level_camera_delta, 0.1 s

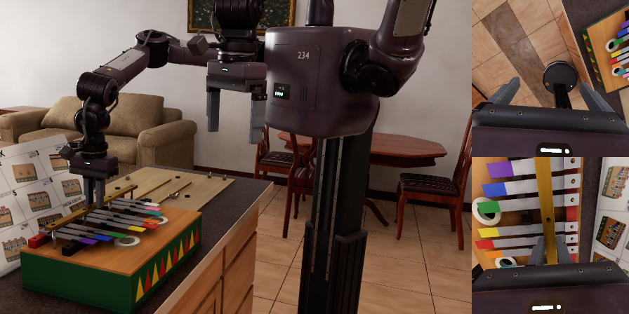R -335 384 1028, 0 100 0, -95 0 32, 20. L 2 137 759, 0 100 0, -63 0 78, 110. Base. Camera 548, 1 24 97, 100 -5 0

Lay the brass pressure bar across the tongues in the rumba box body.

R499505500500500500480 L500500500 B500500500
